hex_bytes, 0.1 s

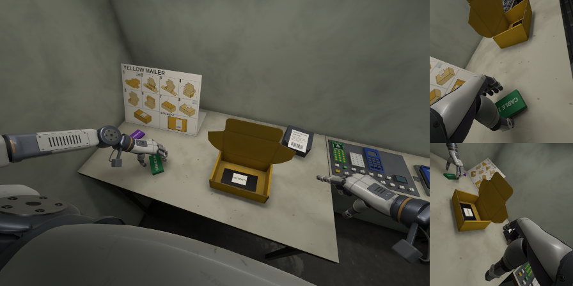R 348 481 179, -12 97 23, -44 -26 86, 72, tips 15 -12 123, 15 105 124, 7 44 74, -10 40 66, -22 39 59. L -266 629 387, 0 100 0, -93 0 -37, 72, tips 15 -3 125, 21 -90 126, 4 -91 125, -12 -91 121, -28 -92 108. Head 18 52. Camera 1532, 0 79 61, 100 0 0

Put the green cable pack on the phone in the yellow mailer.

80080080080080080042F8008008008008008008008008008008008008008008008058008668008008003EE800800800800800800800800800800800800800800800800800
